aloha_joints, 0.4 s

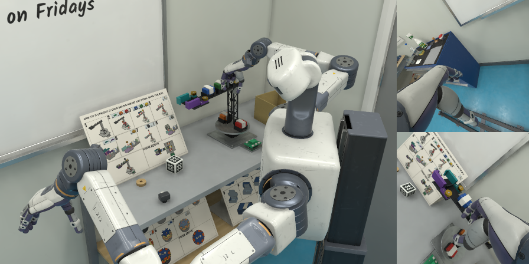R joints 70 128 -66 106 105 -55 -7, 294 -648 307, 3 -7 -100, 97 -23 4, 27, tips 15 18 124, 15 76 125, 6 44 74, -10 40 66, -22 39 60. L joints 80 55 -52 100 65 -90 36, 598 309 332, 0 0 -100, -100 0 0, 96, tips 15 12 123, 21 -106 124, 4 -106 125, -13 -107 122, -28 -104 102. Torso joints 632. Base. Camera 121 1047 1039, 16 -86 -48, -98 -19 1
[1.394, 0.968, -0.914, 1.741, 1.138, -1.579, 0.623, 1.00, 0.015, 0.012, 0.123, 0.021, -0.106, 0.124, 0.004, -0.106, 0.125, -0.013, -0.107, 0.122, -0.028, -0.104, 0.102, 1.218, 2.240, -1.145, 1.853, 1.839, -0.954, -0.123, 0.28, 0.015, 0.018, 0.124, 0.015, 0.076, 0.125, 0.006, 0.044, 0.074, -0.010, 0.040, 0.066, -0.022, 0.039, 0.060, 0.632, 0.000, 0.000, 0.000]

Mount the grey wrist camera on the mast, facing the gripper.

[1.395, 0.966, -0.915, 1.740, 1.136, -1.580, 0.623, 1.00, 0.015, 0.012, 0.123, 0.021, -0.106, 0.124, 0.004, -0.106, 0.125, -0.013, -0.107, 0.122, -0.028, -0.104, 0.102, 1.169, 2.338, -1.325, 2.207, 1.507, -0.674, 0.312, 0.28, 0.015, 0.017, 0.124, 0.016, 0.076, 0.125, 0.006, 0.044, 0.074, -0.010, 0.040, 0.065, -0.021, 0.039, 0.060, 0.632, 0.000, 0.000, 0.000]
